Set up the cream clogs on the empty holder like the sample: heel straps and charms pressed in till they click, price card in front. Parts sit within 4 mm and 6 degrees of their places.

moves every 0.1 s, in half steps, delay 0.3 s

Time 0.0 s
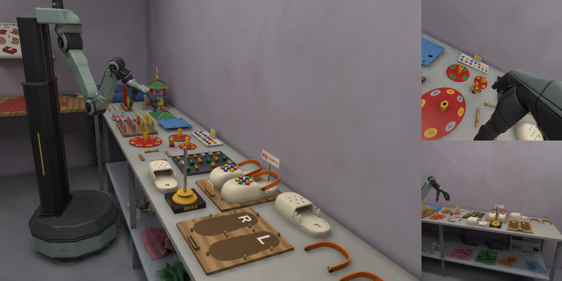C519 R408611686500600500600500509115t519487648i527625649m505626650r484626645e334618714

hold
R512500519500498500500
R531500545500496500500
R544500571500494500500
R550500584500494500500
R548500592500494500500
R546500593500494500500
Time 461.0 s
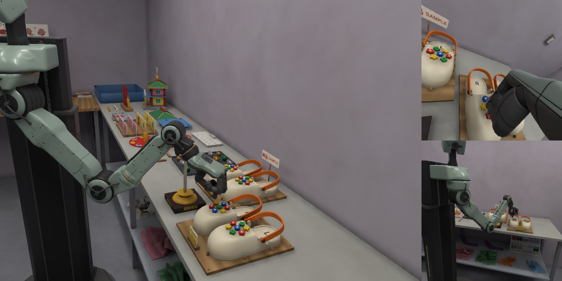C519 R507641500508600498597492478000t527553596i523558649m508552590r486549580e407643513

R504506493500484500500
R503510495
R500514498
R500512502
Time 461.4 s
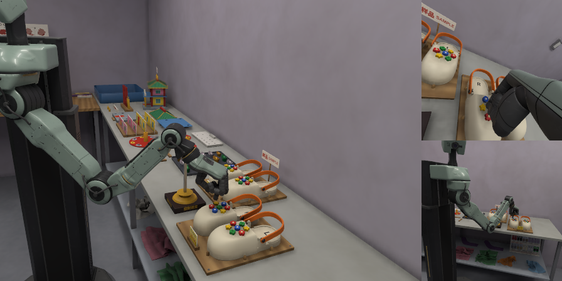C519 R508642499509600499599491490000t527553596i523558649m508552590r486549580e407643510

R500508502
R500506500
R498502500500498500500
hold
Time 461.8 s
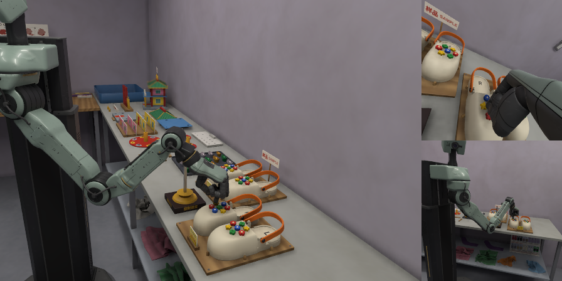C519 R508645499509600499599491491000t527553596i523558649m508552590r486549580e406644510

R498502498500500500500
hold
R496502497
hold
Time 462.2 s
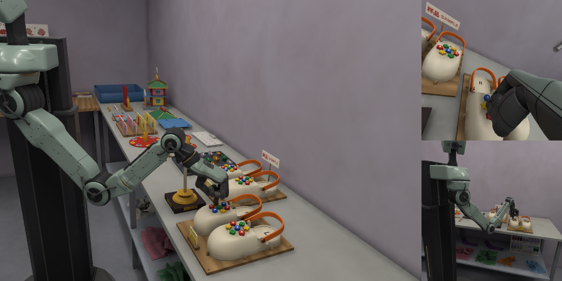C519 R508645499509600499599491491000t527553596i523558649m508552590r486549580e406644510

hold
hold
hold
hold
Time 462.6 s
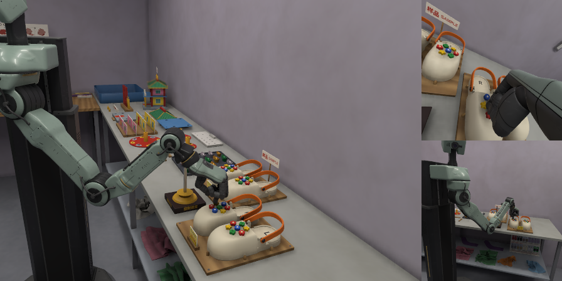C519 R508645499510600499599490491000t527553596i523558649m508552590r486549580e406644510

hold
hold
hold
hold
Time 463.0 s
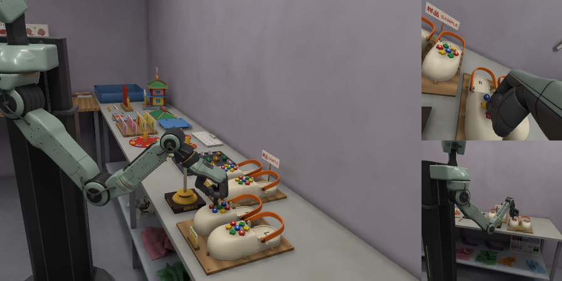C519 R508645499509600499599490491000t527553596i523558649m508552590r486549580e406644510

R498492500
R503484496
R523486488
R543496480
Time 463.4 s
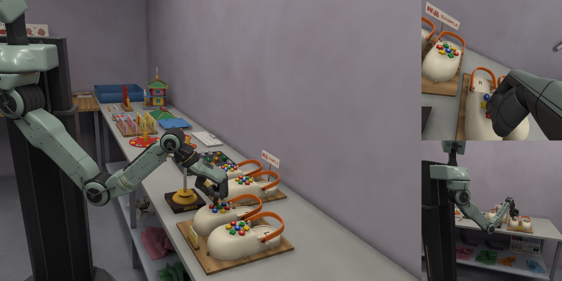C519 R507644499509600499599491491000t527553596i523558649m508552590r486549580e406644509

R552502476
R550504476500502500500
R530506486
R509510496
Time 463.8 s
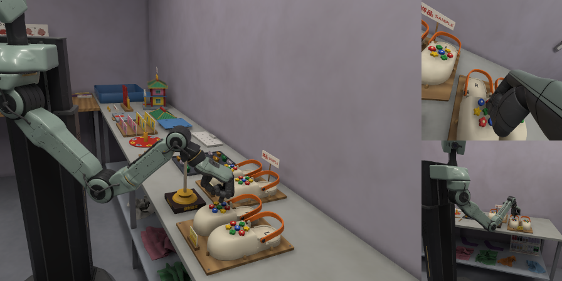C519 R515643495509600499599491491000t527553596i523558649m508552590r486549580e411638507

R500512500
R500508500
R500504500
hold
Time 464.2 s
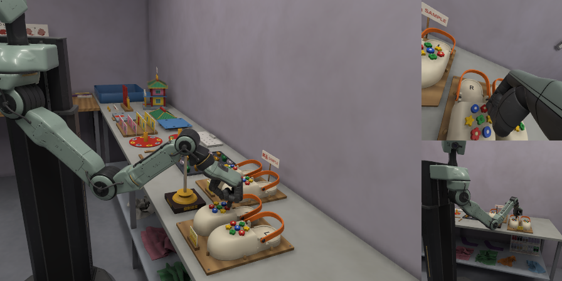C519 R519645493509600499599491490000t527553596i523558649m508552590r486549580e413636507

hold
R498502500
Ri500501500
R498502498
Ri500499500
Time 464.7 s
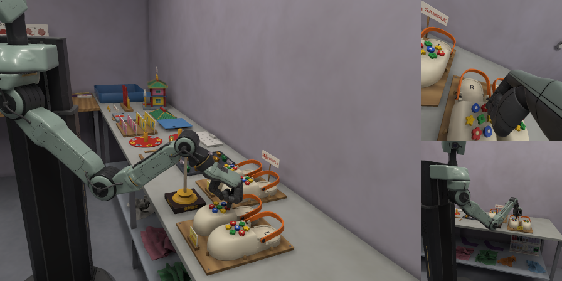C519 R519645493509600499599491490000t527553596i523557649m508552590r486549580e413637507

R498502500i499503501
Ri500502501
Ri500500501
hold
Ri500498499
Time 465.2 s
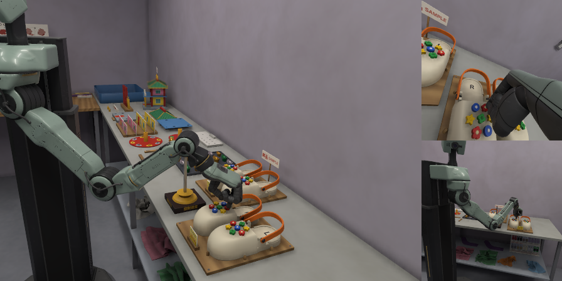C519 R519645493509600499599491490000t527553596i523558649m508552590r486549580e412637507

Ri500497499
Ri500498500
Ri500497499
hold
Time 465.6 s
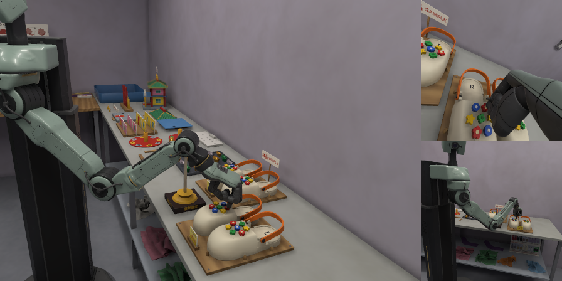C519 R519645493509600499599491490000t527553596i523558649m508552590r486549580e412637507

Ri501497499
R496500497
hold
Ri500496498
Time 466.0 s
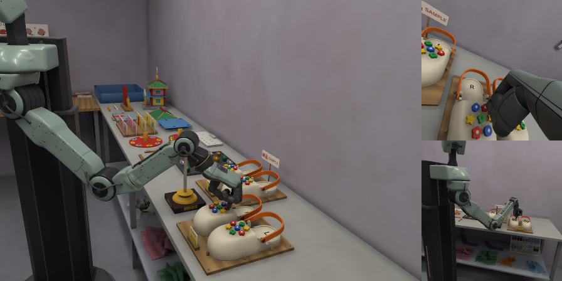C519 R519645493509600499599491490000t527553596i523558649m508552590r486549580e412637507

hold
Ri500495498
Ri500497499
hold
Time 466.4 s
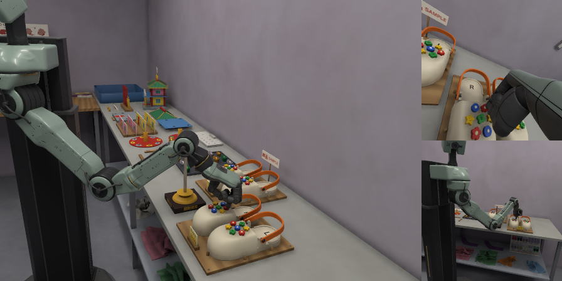C519 R519645493509600499599491490000t527553596i523556648m508552590r486549580e412637506

Ri501494498
hold
Ri501494497
R500494500i501497498
R498484500
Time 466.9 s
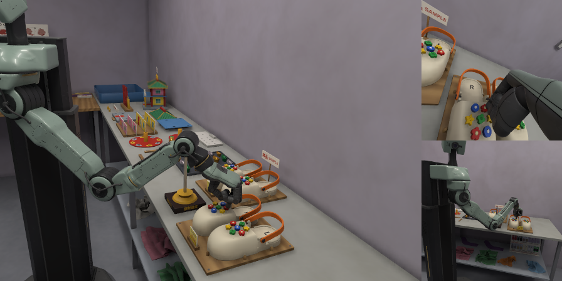C519 R519645493509600499599491490000t527553596i523556648m508552590r486549580e412637506

R502484500i500498499
R508492500500498500500i500499500
R510504500i499502501
R506512499i499503502
